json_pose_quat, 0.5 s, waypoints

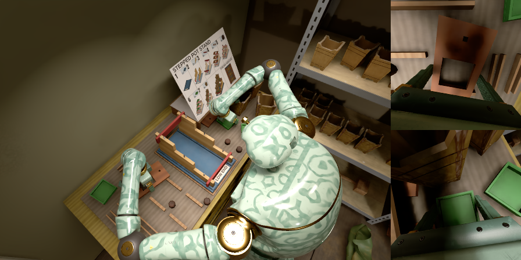R 451 -288 839, -8 -50 -86, -99 14 1, 85. L 564 246 840, 0 0 -100, 97 -24 0, 99. Base. Camera 148 371 1739, 37 -44 -82, -79 -61 -3
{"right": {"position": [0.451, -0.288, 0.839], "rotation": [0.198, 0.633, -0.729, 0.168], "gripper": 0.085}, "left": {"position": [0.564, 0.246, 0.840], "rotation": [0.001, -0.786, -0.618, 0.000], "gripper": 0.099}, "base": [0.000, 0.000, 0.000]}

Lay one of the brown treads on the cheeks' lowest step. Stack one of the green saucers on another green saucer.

{"right": {"position": [0.419, -0.256, 0.885], "rotation": [0.201, 0.542, -0.805, 0.137], "gripper": 0.075}, "left": {"position": [0.563, 0.245, 0.917], "rotation": [0.000, -0.780, -0.625, 0.000], "gripper": 0.089}}
